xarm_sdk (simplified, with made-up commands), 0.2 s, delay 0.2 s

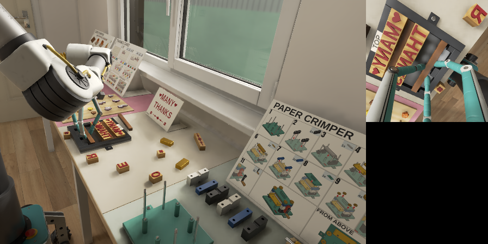R 342 -25 26, -1 0 -100, -100 -1 1, 29, tips 0 -10 201, 22 14 200, -22 14 199. Base. Camera 140 -860 495, 56 70 -44, 80 -59 9
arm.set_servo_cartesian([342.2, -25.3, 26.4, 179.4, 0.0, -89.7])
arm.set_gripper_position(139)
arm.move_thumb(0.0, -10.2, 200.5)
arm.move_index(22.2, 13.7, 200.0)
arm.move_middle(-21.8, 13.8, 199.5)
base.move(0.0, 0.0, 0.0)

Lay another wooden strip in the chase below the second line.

arm.set_servo_cartesian([342.4, -24.6, 19.9, 179.5, -0.5, -89.7])
arm.set_gripper_position(66)
arm.move_thumb(0.0, 2.6, 196.4)
arm.move_index(18.6, 5.5, 198.3)
arm.move_middle(-17.0, 5.5, 197.3)
base.move(0.0, -0.1, 0.0)
